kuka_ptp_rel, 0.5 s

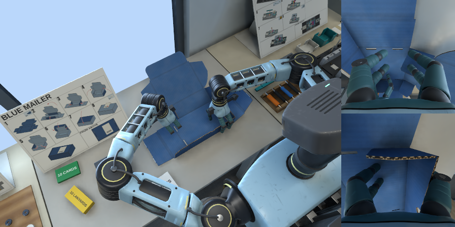R joints 81 29 -92 102 -90 89 73, 394 -61 805, -17 0 -98, -98 0 17, 70, tips 19 -44 131, 19 43 131, -19 43 131, -19 -42 131. L joints 102 45 -111 100 -72 63 49, 483 130 846, 1 -29 -96, 100 0 1, 40, tips 19 27 131, 19 -29 131, -19 -28 131, -19 29 131. Torso joints 603. Base. Camera 21 344 1752, 48 -22 -85, -51 -86 -6

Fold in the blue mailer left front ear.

R: PTP_REL {A1 -0.06, A2 -0.05, A3 -0.07, A4 -0.02, A5 -0.09, A6 -0.08, A7 0.04}
R: GRIP(77.1)
R: SET_thumb({thumb_x 0.0, thumb_y 1.1, thumb_z -0.9})
R: SET_index({index_x 0.0, index_y 1.2, index_z -0.1})
R: SET_ring({ring_x 0.0, ring_y -1.0, ring_z -0.9})
L: PTP_REL {A1 4.62, A2 15.59, A3 -1.45, A4 15.66, A5 4.28, A6 9.12, A7 -1.08}
L: SET_ring({ring_x 0.0, ring_y -1.7, ring_z -0.1})
SET_torso({t1 0.9})
